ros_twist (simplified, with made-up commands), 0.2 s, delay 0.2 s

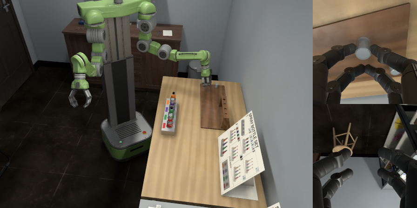R 522 -469 289, 43 -26 -87, 52 85 0, 40, tips 18 -28 146, 18 28 147, -18 28 146, -18 -28 146. L 470 533 64, 20 16 -97, -62 79 1, 18, tips 18 14 147, 18 -20 146, -18 -5 146, -18 6 146. Base. Camera 1704 -651 1254, -66 38 -65, 49 87 2

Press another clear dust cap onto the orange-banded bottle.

right_twist: {linear: {x: 0.000, y: 0.000, z: 0.000}, angular: {x: 0.00, y: 0.00, z: 0.00}}
right_gripper: {position: 0.040}
right_thumb: {thumb_x: 0.000, thumb_y: 0.000, thumb_z: 0.000}
right_index: {index_x: 0.000, index_y: 0.000, index_z: 0.000}
right_middle: {middle_x: 0.000, middle_y: 0.000, middle_z: 0.000}
right_ring: {ring_x: 0.000, ring_y: 0.000, ring_z: 0.000}
left_twist: {linear: {x: 0.121, y: -0.167, z: 0.129}, angular: {x: 0.03, y: -0.01, z: -0.41}}
left_gripper: {position: 0.003}
left_thumb: {thumb_x: 0.000, thumb_y: 0.000, thumb_z: 0.000}
left_index: {index_x: 0.000, index_y: 0.000, index_z: 0.000}
left_middle: {middle_x: 0.000, middle_y: 0.000, middle_z: 0.000}
left_ring: {ring_x: 0.000, ring_y: 0.000, ring_z: 0.000}
cmd_vel: {linear: {x: 0.000, y: 0.000}, angular: {z: 0.00}}
